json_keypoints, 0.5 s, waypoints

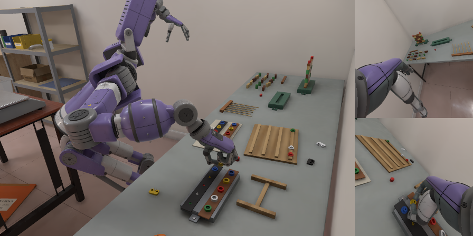R 397 -527 45, 0 0 -100, 97 -25 0, 5, tips 18 32 107, 18 60 108, 6 44 66, -10 42 58. L 391 349 309, 0 0 -100, -100 0 0, 96, tips 15 12 123, 21 -106 124, 4 -106 125, -13 -107 122. Camera 202 -1178 541, 9 90 -43, 99 -13 -6
{"right": {"points": [396.3, -526.9, 165.0, 384.3, -523.8, 44.9, 408.7, -530.0, 45.0], "thumb": [18.2, 32.1, 106.7], "index": [18.3, 60.0, 108.3], "middle": [6.1, 44.5, 65.6], "ring": [-9.7, 41.8, 58.4]}, "left": {"points": [390.7, 349.3, 429.2, 332.7, 349.2, 309.2, 448.7, 349.2, 309.1], "thumb": [15.0, 12.0, 123.1], "index": [21.1, -105.7, 124.2], "middle": [4.0, -106.2, 125.3], "ring": [-12.5, -106.9, 121.5]}}

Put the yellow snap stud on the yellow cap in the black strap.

{"right": {"points": [356.8, -546.6, 155.4, 346.9, -543.9, 35.4, 366.3, -548.9, 35.4], "thumb": [18.4, 36.2, 104.5], "index": [19.2, 55.6, 106.3], "middle": [6.1, 44.6, 65.6], "ring": [-9.7, 41.0, 59.0]}, "left": {"points": [390.8, 349.0, 429.1, 332.8, 349.0, 309.1, 448.8, 349.0, 309.1]}}
